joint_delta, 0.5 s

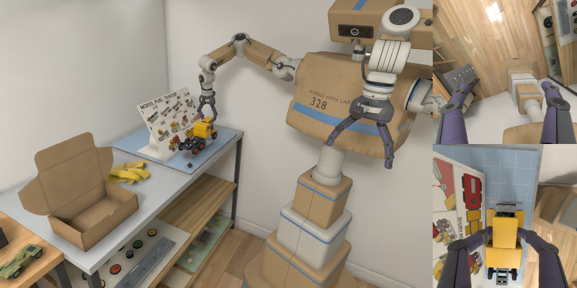R joints 21 107 -46 99 -67 10 -20, 174 -633 156, -8 -4 -100, -35 94 -1, 36, tips 0 -26 145, 0 26 145. L joints 135 20 -108 99 -84 41 -106, 364 188 378, 0 0 -100, 0 -100 0, 126, tips 0 75 146, 0 -74 147. Torso joints 609. Base. Camera 1031 370 690, -60 -65 -46, -74 67 3

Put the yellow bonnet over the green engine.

R504499493504512496505485t500520493i500473490 L500500500499500500499500 B500500500
